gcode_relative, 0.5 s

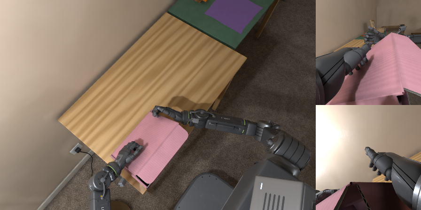R 510 -103 184, 30 95 0, 92 -29 27, 0, tips 54 80 67, 19 68 88, 4 71 93, -11 66 89, -29 57 76. L 477 57 155, -44 -50 -75, -55 81 -22, 0, tips 54 -80 67, 20 -68 88, 4 -71 93, -11 -66 89, -27 -58 77. Base. Camera 275 125 1116, 27 -29 -92, -78 -62 -4

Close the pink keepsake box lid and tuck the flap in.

T1 G91 G1 X-12.8 Y-5.4 Z19.1 A-8.6 B-5.2 C-3.0 S0.6
